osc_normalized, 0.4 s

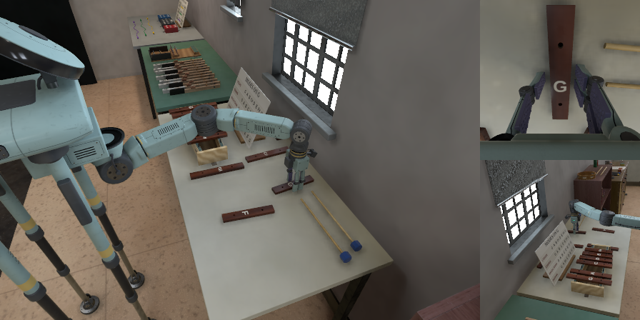R 839 -255 20, 0 0 -100, -11 -99 0, 48. Base. Camera 243 -872 819, 38 68 -63, 87 -50 -1

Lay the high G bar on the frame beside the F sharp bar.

[0.000, 0.000, -0.002, 0.000, 0.000, 0.000, 1.00, 0.000, 0.000, 0.000]
